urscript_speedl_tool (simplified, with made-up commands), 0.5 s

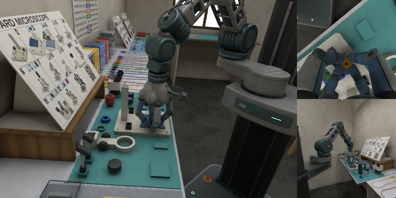R 43 386 612, 0 100 1, -99 0 -14, 19, tips 0 -19 156, 19 0 157, 0 19 157, -19 0 157. Base. Camera 1215, 3 43 90, 100 -7 0

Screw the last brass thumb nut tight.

speedl(in_tool([0.001, -0.001, 0.000, 0.00, 0.00, 2.07]), a=5)
rq_move(249)
set_thumb([0.000, 0.000, 0.000])
set_index([0.000, 0.000, 0.000])
set_middle([0.000, 0.000, 0.000])
set_ring([0.000, 0.000, 0.000])
set_base([0.000, 0.000, 0.000])
